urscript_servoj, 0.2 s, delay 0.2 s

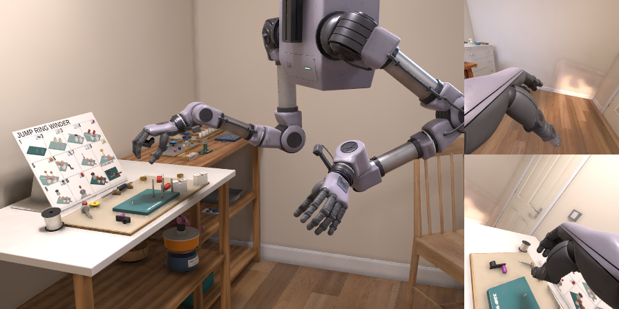R joints -9 -2 123 4 -49 -4, 494 -250 190, 47 5 -88, 88 4 47, 31, tips 15 24 125, 23 70 125, 5 69 125, -11 40 66, -27 38 60. L joints -58 14 126 -68 -41 147, 243 364 164, 72 -6 -69, -24 -95 -17, 96, tips 15 12 123, 26 -105 124, 5 -106 125, -16 -106 122, -40 -102 103. Torso joints 622. Base. Camera 794 1479 619, -31 -92 -24, -95 33 -2
servoj([-0.1555, -0.0314, 2.1485, 0.0735, -0.8632, -0.0778]) # right
rq_move(174) # right
set_thumb([0.015, 0.024, 0.125]) # right
set_index([0.023, 0.070, 0.125]) # right
set_middle([0.005, 0.069, 0.125]) # right
set_ring([-0.011, 0.040, 0.066]) # right
set_little([-0.027, 0.038, 0.060]) # right
servoj([-1.0166, 0.2399, 2.1931, -1.1876, -0.7100, 2.5717]) # left
rq_move(0) # left
set_thumb([0.015, 0.012, 0.123]) # left
set_index([0.026, -0.105, 0.124]) # left
set_middle([0.005, -0.106, 0.125]) # left
set_ring([-0.016, -0.106, 0.122]) # left
set_little([-0.040, -0.102, 0.103]) # left
set_torso([0.622])
set_base([0.000, 0.000, 0.0000])

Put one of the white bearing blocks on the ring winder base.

servoj([-0.1538, -0.0487, 2.1529, -0.0193, -0.9681, -0.0321]) # right
set_index([0.022, 0.069, 0.125]) # right
set_ring([-0.011, 0.040, 0.065]) # right
set_little([-0.027, 0.038, 0.059]) # right
servoj([-1.0158, 0.2388, 2.1931, -1.1872, -0.7093, 2.5703]) # left
set_base([0.000, 0.000, 0.0004])
